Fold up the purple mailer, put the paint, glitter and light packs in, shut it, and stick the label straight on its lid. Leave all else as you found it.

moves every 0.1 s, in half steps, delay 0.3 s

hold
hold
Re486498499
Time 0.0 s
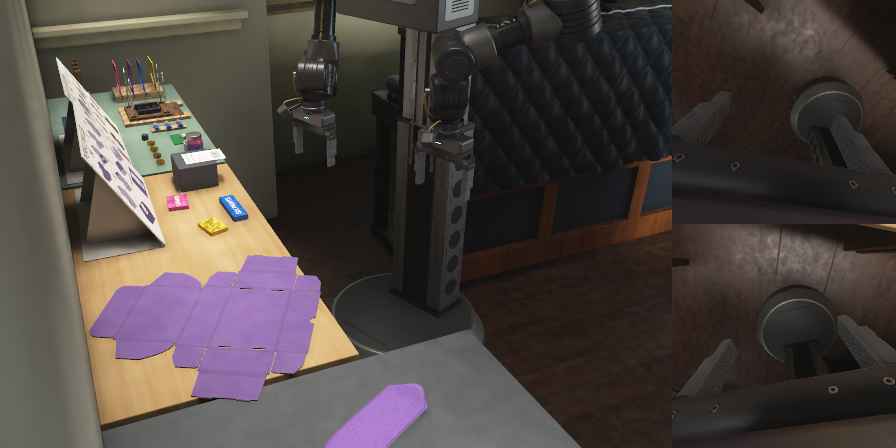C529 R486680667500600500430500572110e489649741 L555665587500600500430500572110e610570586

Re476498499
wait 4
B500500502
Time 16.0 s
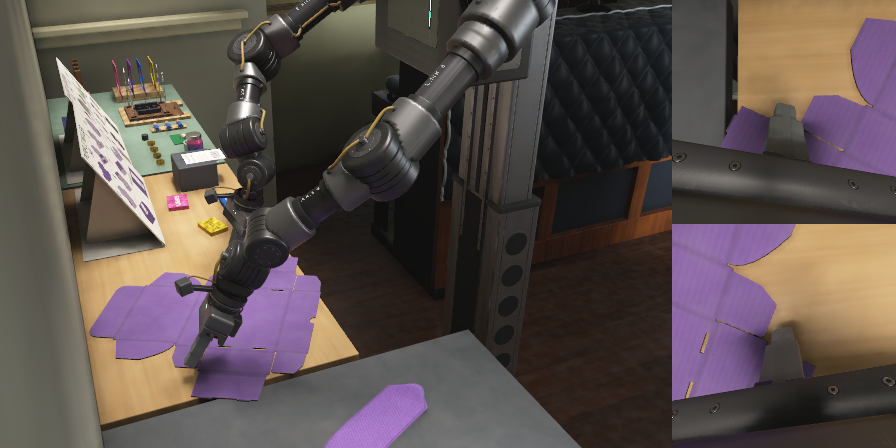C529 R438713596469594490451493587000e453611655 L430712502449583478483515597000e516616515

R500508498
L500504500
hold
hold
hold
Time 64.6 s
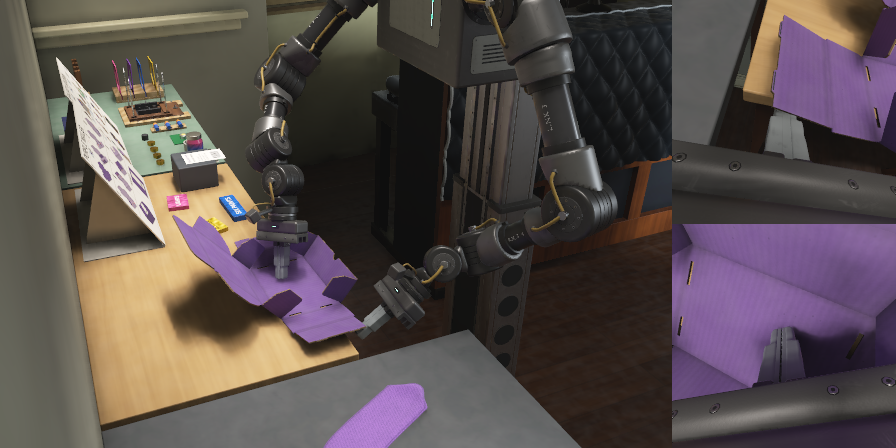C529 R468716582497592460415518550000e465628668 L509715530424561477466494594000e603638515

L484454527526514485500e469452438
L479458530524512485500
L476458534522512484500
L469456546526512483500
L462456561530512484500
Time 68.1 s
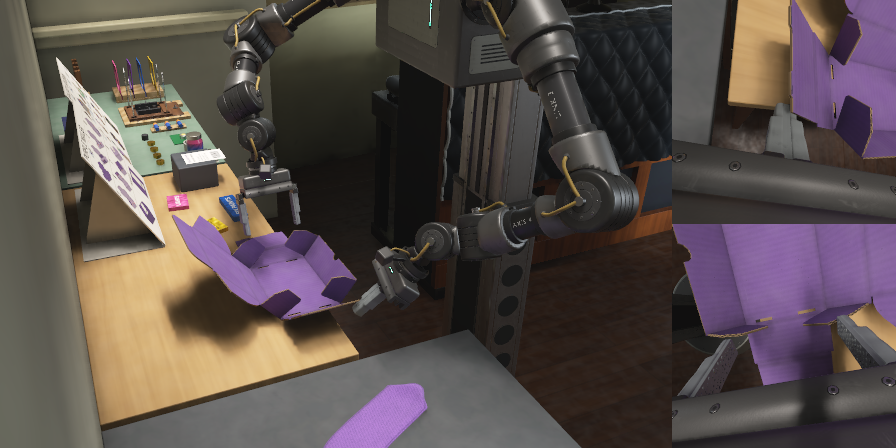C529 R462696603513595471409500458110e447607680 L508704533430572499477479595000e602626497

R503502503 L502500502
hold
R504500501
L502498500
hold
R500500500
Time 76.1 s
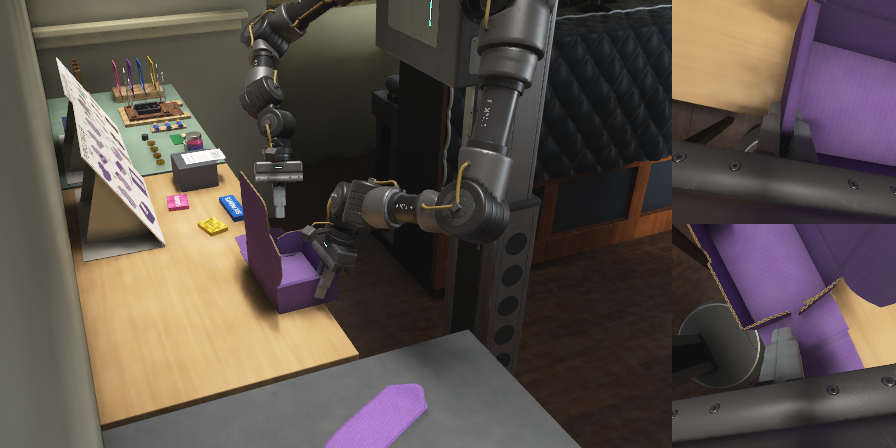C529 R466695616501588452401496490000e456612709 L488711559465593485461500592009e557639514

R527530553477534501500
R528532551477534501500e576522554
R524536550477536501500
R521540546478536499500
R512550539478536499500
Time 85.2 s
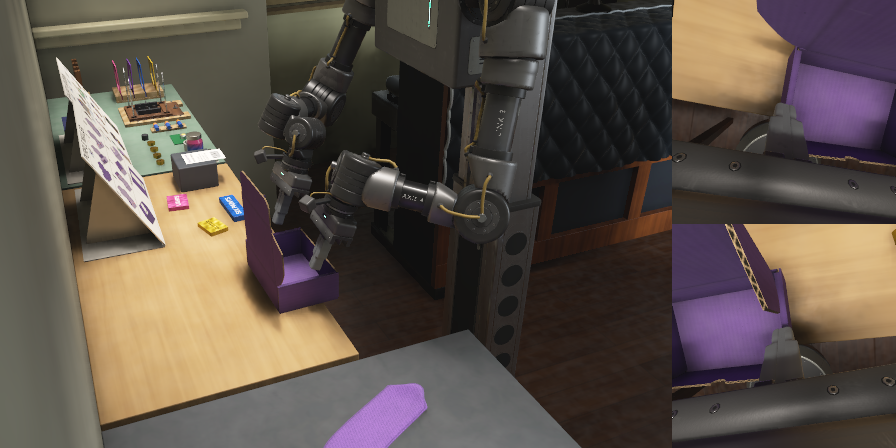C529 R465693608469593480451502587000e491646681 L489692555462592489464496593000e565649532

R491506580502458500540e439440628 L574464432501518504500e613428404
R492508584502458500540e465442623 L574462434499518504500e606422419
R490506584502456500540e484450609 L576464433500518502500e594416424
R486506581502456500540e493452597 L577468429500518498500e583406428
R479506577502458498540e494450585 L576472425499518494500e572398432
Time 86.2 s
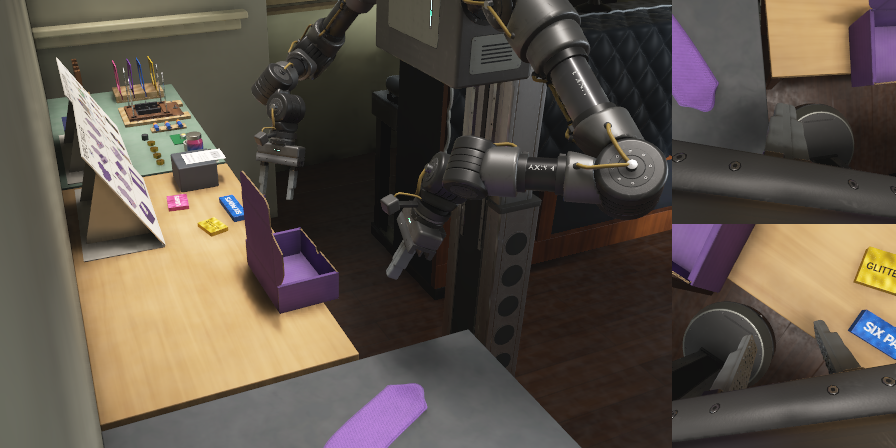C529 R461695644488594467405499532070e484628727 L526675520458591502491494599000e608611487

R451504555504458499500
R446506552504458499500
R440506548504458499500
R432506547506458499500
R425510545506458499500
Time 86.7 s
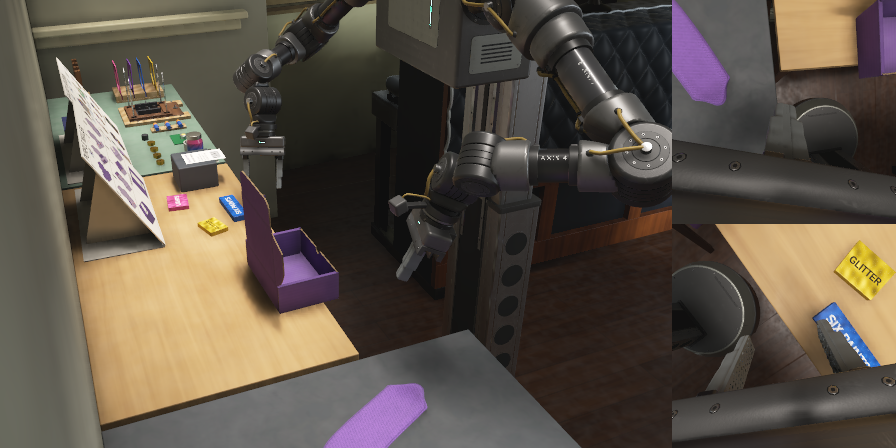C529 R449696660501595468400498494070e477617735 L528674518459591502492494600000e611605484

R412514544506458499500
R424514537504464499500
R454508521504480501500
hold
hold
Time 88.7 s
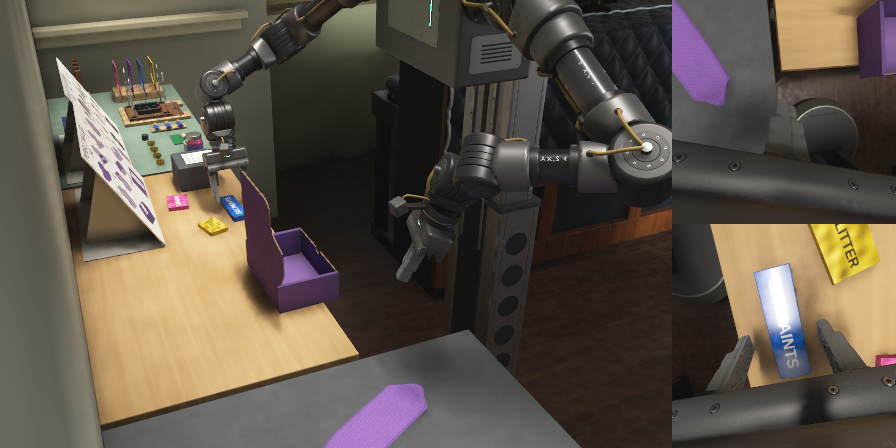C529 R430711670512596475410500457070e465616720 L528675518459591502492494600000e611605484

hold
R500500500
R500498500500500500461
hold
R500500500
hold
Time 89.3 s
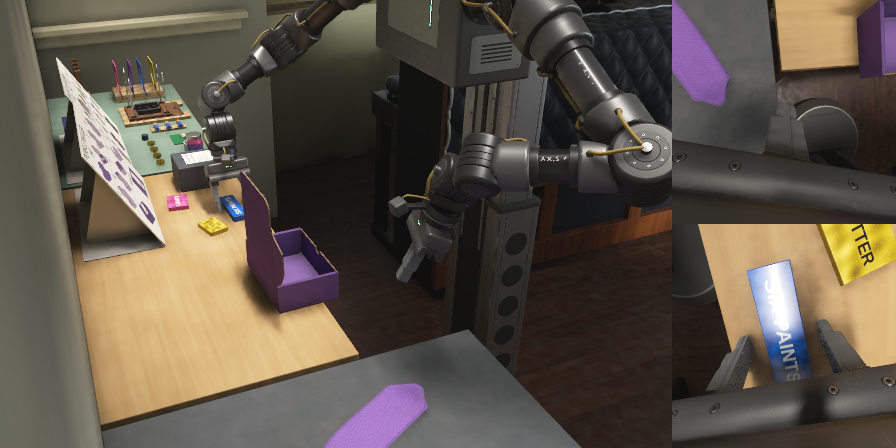C529 R430716670512596475410500457070e465619717 L528675518459591502492494600000e611605484

hold
hold
R500496500
R500484502
R499464506
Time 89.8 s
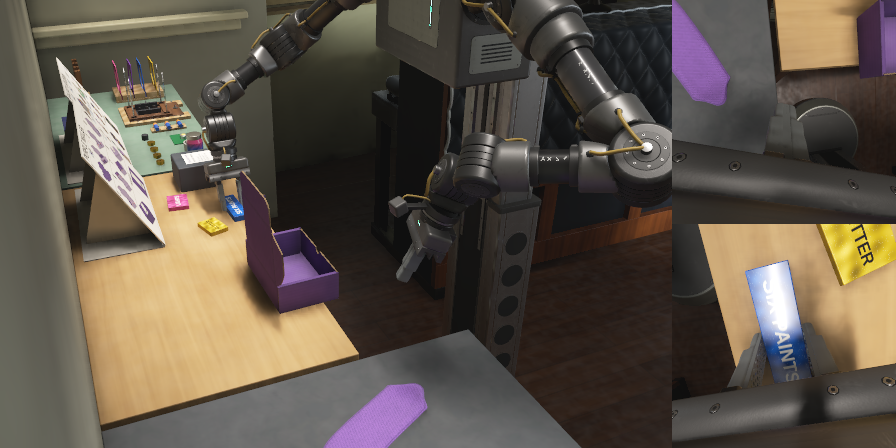C529 R430716670512596475410500457039e465619717 L528675518459591502492494600000e611605484

R496436507
R495420511
R496440507
hold
hold
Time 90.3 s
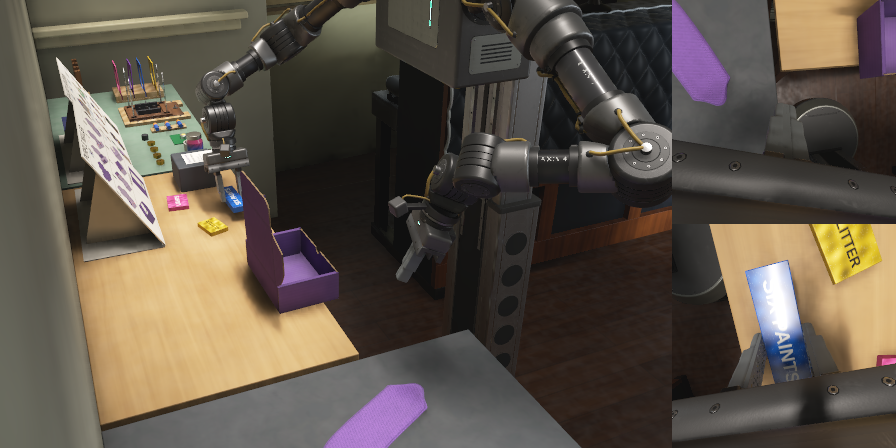C529 R429706671511596475410500457039e465615723 L528675518459591502492494600000e611605484

hold
hold
hold
R502498500
R502496500
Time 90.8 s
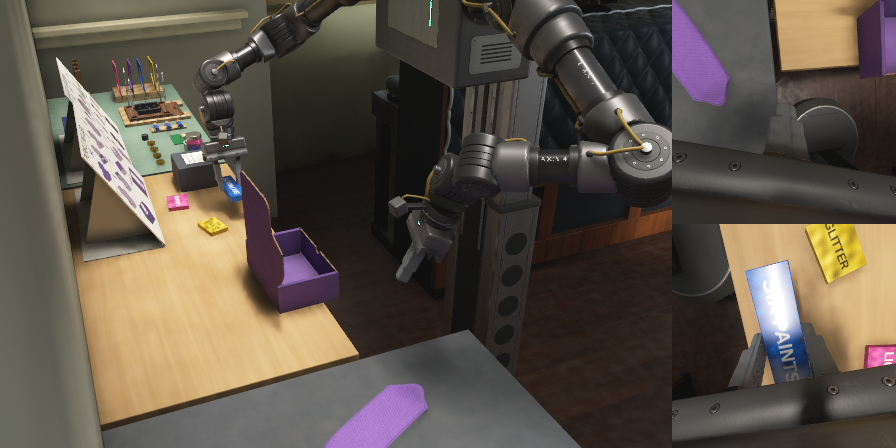C529 R429703671512596475410500457039e464613724 L528675518459591502492494600000e611605484

R502498500
hold
hold
R518470475502496498500e491488502
R535442450505494497500e475470501
R548430429505492497500e463458492
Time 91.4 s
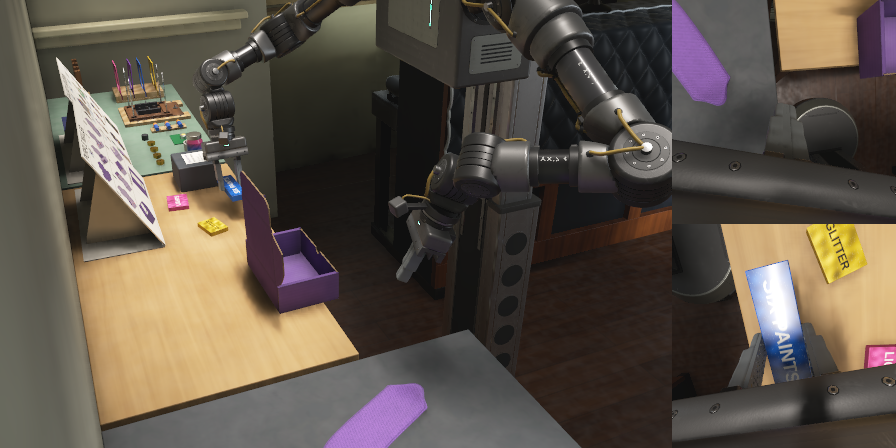C529 R429702671512596475410500457039e465613724 L528675518459591502492494600000e611605484

R554442424505494495500e458460478 L500500498
R560456415503496495500e457466464
R562466413503498495500e455470453
R564474412503500497500e461482446
R565478410e465490437
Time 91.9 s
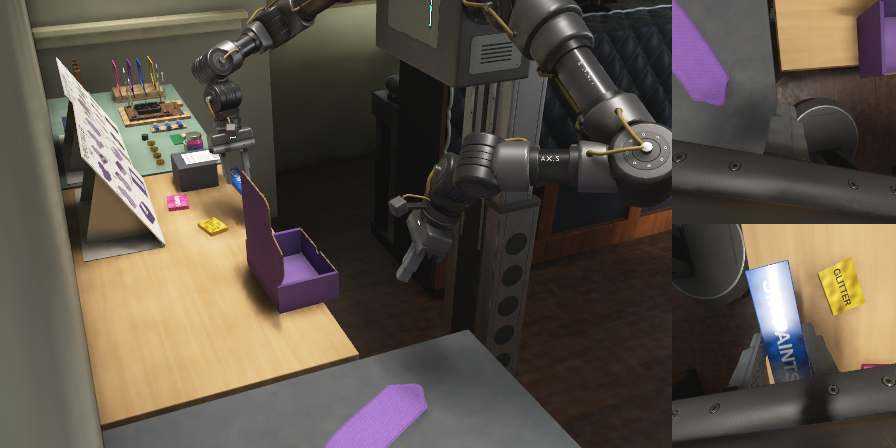C529 R438691660514597479411503454039e459607723 L528675518459591502492494600000e611605484

R567482410502502498500e472500430
R564484412502504498500e474498425
R566488412500506498500e476502421
R564488412500508500500e483508418
R562492411500510502500e486508413
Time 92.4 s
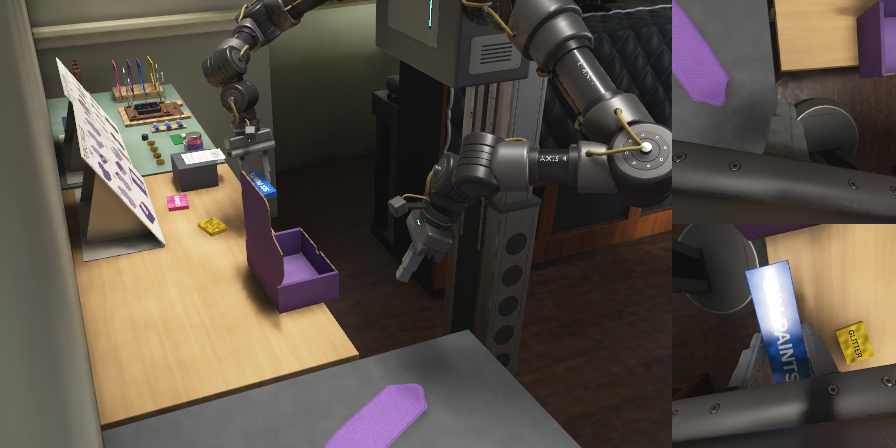C529 R453685638516597481411506454039e450603709 L528675518459591502492494600000e611605484

R561494409498512502500e490504406
R558498404498516502500
R552506401498518502500
R538520400495522503500
R522534400495524505500
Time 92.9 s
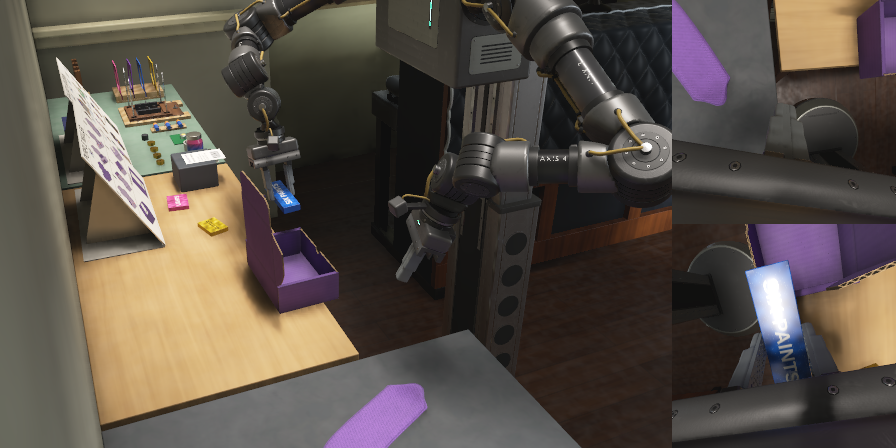C529 R469683617514597480408506461039e446604688 L528675518459591502492494600000e611605484

R504552407493524505500
R490564416493522505500
R486584442495516505500
R489594467
R491594484
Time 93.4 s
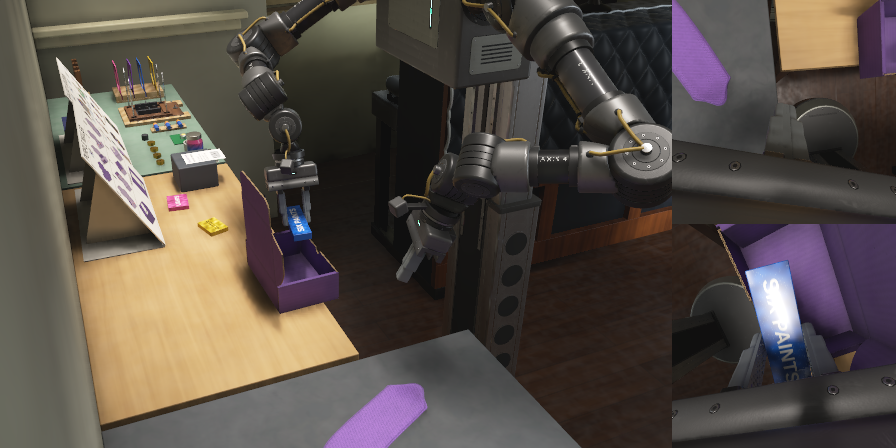C529 R477689592508596475403502478039e451612667 L528675518459591502492494600000e611605484

R492582490
R493560492
R495540497500500500513
R494520499
hold
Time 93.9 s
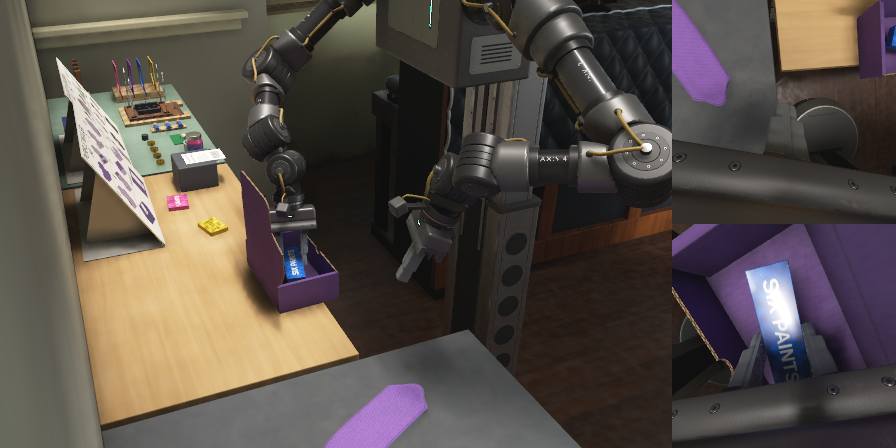C529 R474711583505596473401500485039e462623659 L528675518459591502492494600000e611605484

hold
hold
hold
hold
R503468505
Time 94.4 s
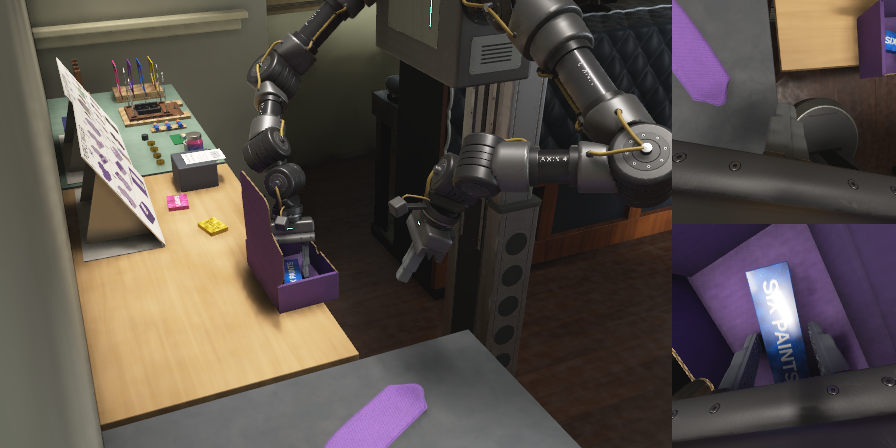C529 R474715582505596473401500485052e463623658 L528675518459591502492494600000e611605484

R506434511
R500404518499500504500
R495396523501500506500
R492390529503498507500e455450517
R492392535503498505500e453440510
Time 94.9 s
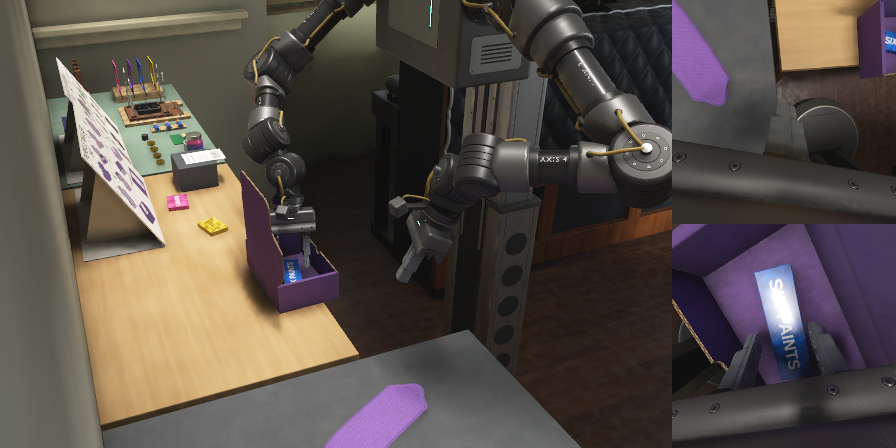C529 R474707583504596473401500485052e461622660 L528675518459591502492494600000e611605484

R492394545505498507500e443418508
R492400556505496507528e438394505
R489408567507494508500e435376508
R484422581509492506500e443374518
R472442590511490505500e454394541
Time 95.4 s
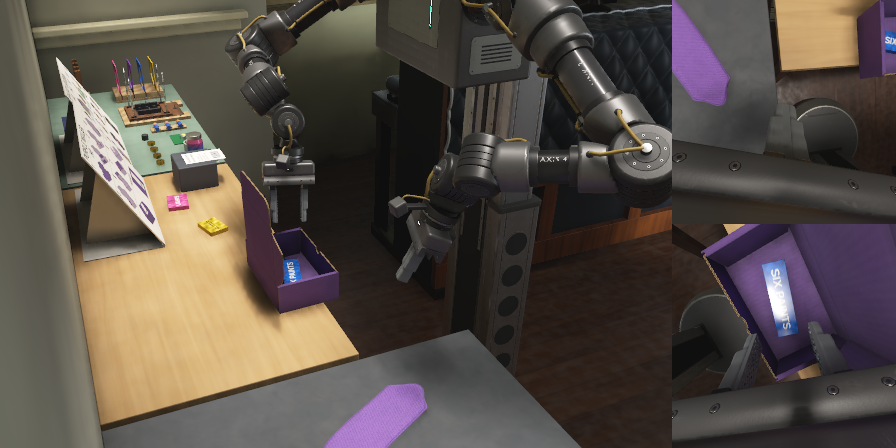C529 R473681592499596474402494484052e450610665 L528675518459591502492494600000e611605484

R460464598511486505500e467410558
R446492597512484503500e479440575
R435512590512482503500e489468586
R427532580512482501500
R423544571512482501500e508518574
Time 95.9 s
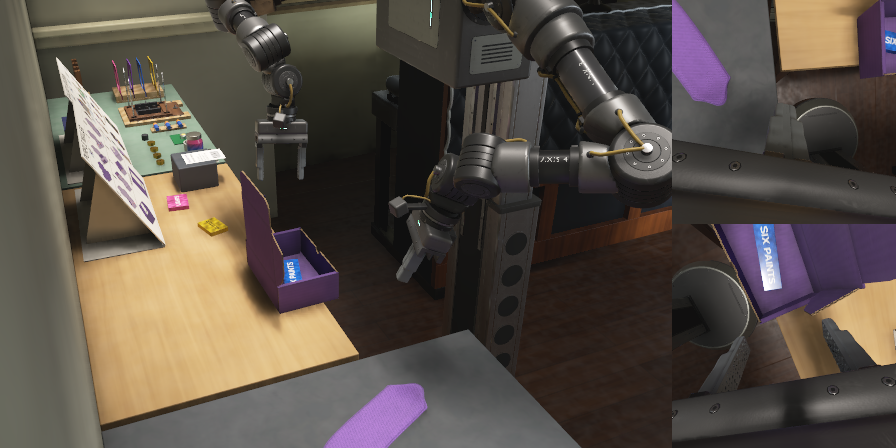C529 R465667614495598481404490473080e436580676 L528675518459591502492494600000e611605484

R419554562512482501500
R419560554510482500500
R418564547510480500500
R418564546508480500500
R419564544508480500500
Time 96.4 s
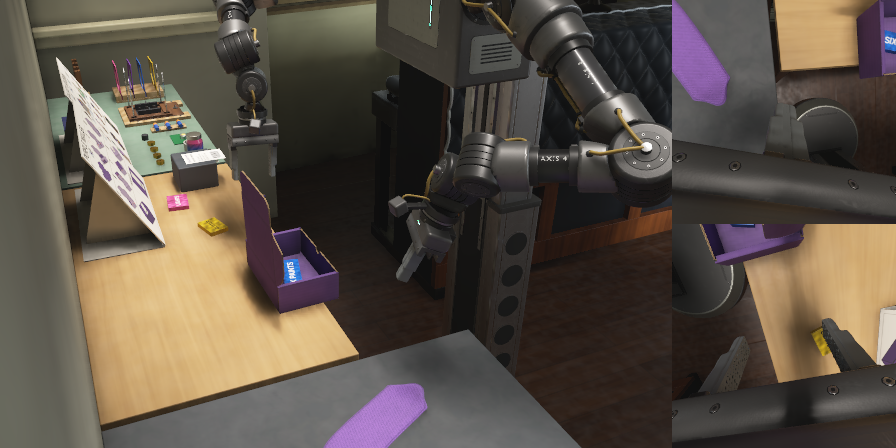C529 R448676630497599489409493459080e437582691 L528675518459591502492494600000e611605484

R417566541508482500500
R418566539510480500500
R424564537510480500500
R452540524506486499500
R479516510
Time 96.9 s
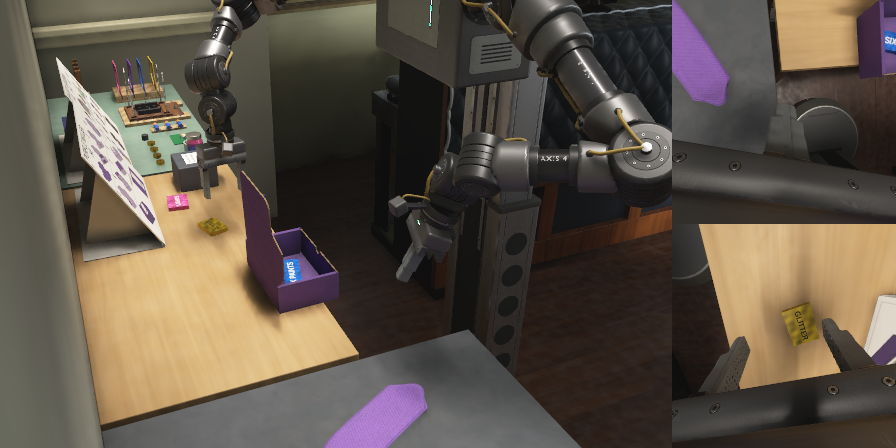C529 R426694642500600497418498443080e439588691 L528675518459591502492494600000e611605484

hold
hold
R502538500
R502574500500498500500e515544469
R502588500
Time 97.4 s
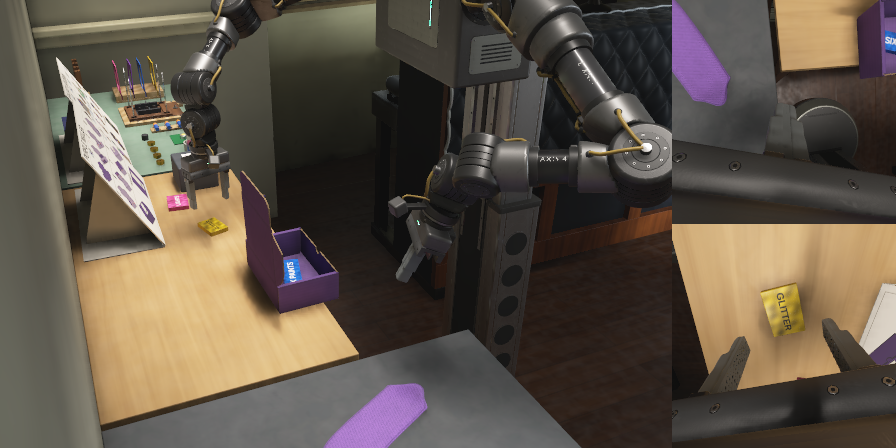C529 R420699645500600500422500438080e440591687 L528675518459591502492494600000e611605484

R498568500
R500546500
R502528500
R500512500
hold
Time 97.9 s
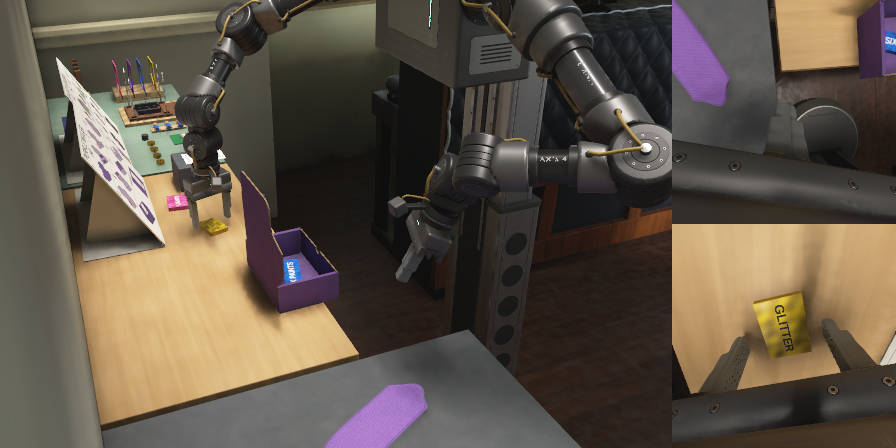C529 R420714645501600500422501437080e443599681 L528675518459591502492494600000e611605484

hold
R500500500500500500461
hold
hold
hold
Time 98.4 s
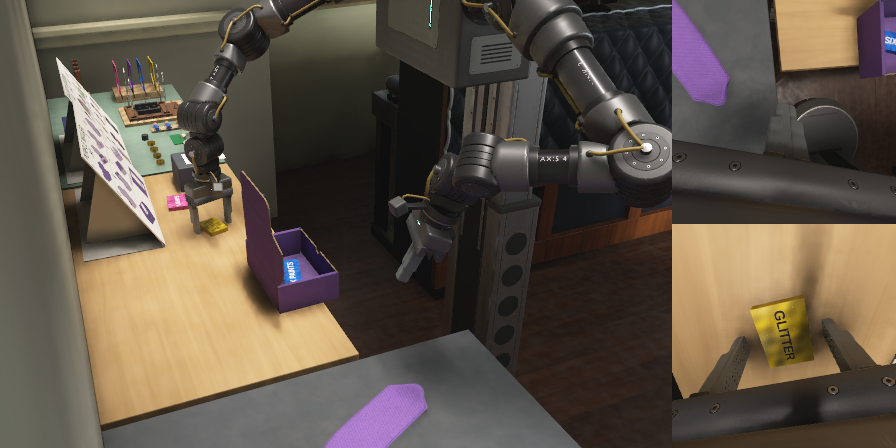C529 R420717645500600500422500437080e444602679 L528675518459591502492494600000e611605484

hold
hold
R500498500
R500484500
R500464500
R500434500
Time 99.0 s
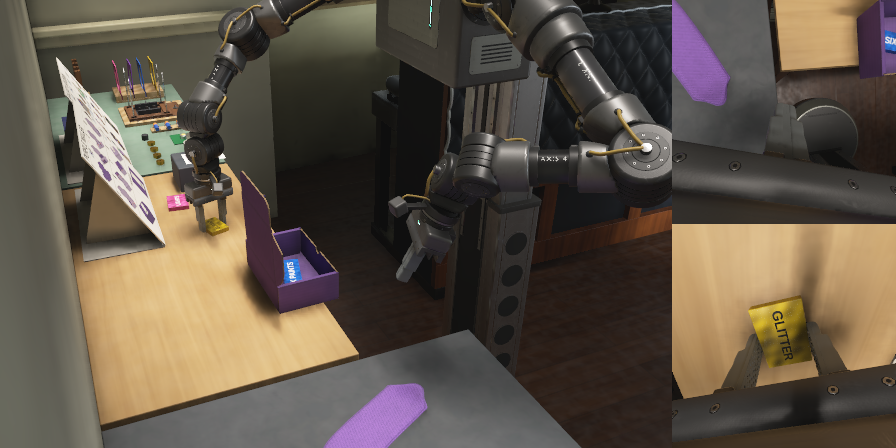C529 R420717645501600500422500437048e444602679 L528675518459591502492494600000e611605484

R500420502
R500438500500500500500
hold
hold
hold
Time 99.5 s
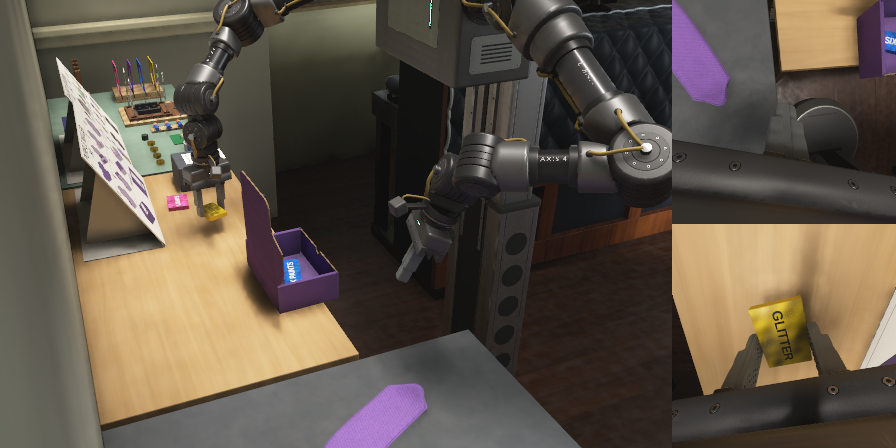C529 R420703645500600500422500437048e440593686 L528675518459591502492494600000e611605484

R500500500
R506496499
R531472488497496503500
R559448476497492505500e492466529
R581438469496490507500e491464525
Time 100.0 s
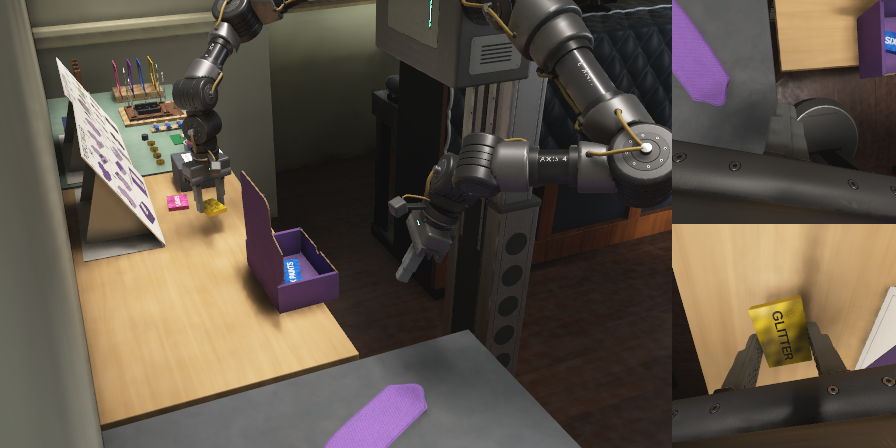C529 R420703645500600500422500437048e440593686 L528675518459591502492494600000e611605484

R591446467496490507500
R598456466496490507500
R598464462494492507500
R599476458495492505500
R598484454497494505500
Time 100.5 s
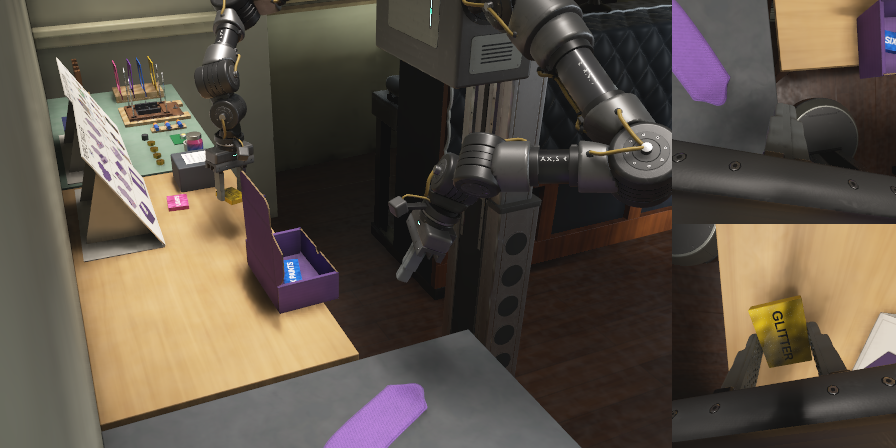C529 R436691638494600497427494432048e439587691 L528675518459591502492494600000e611605484

R598488446497494505500e503518423
R591492438497496505500e506518405
R584496426497496505500
R578500417
R563500407499502504500
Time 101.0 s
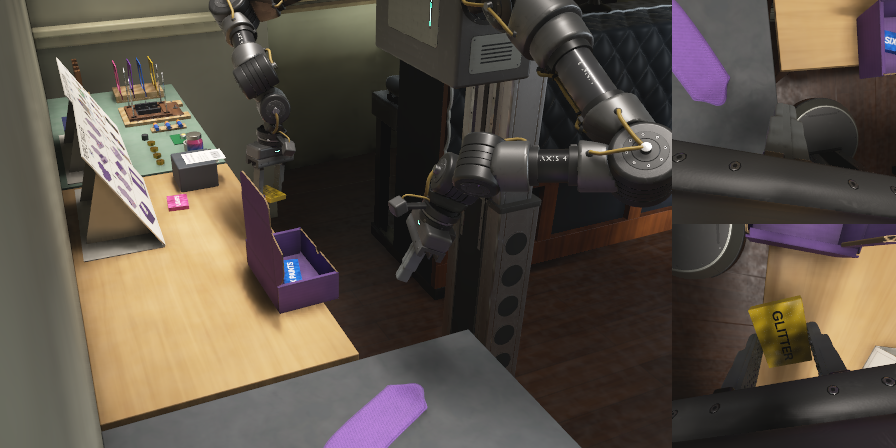C529 R460686627489599493431487429048e439590682 L528675518459591502492494600000e611605484

R551502401499504504500e534504372
R536502393497506503500e536486375
R524502391497506503500e539486390
R516504389500508502500e543496405
R508508391500510500500e549504415
